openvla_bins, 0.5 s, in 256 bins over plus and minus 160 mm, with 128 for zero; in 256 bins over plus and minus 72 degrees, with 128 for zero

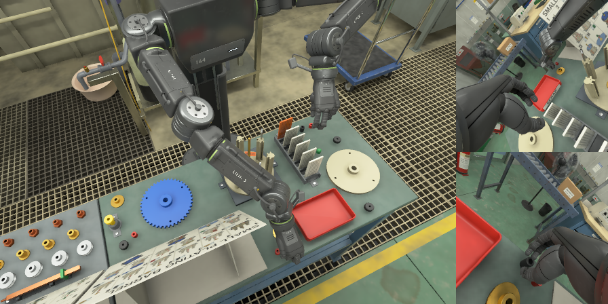R 181 281 769, 5 56 82, 40 74 -53, 20, tips 13 23 104, 20 55 105, 5 56 105, -9 34 55, -18 33 50. L 246 -92 754, 6 56 83, -7 -82 56, 29, tips 12 -18 105, 19 -60 105, 5 -60 105, -8 -34 55, -18 -32 50. Base. Camera 824, -6 -56 -82

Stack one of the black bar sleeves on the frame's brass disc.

128 128 128 128 128 128 21 128 131 128 128 123 128 128 123 128 128 128 128 128 128 128 128 128 128 128 128 128 93 128 128 128 128 128 128 128 128 128 128 128 128 128 128 128 128 128 128
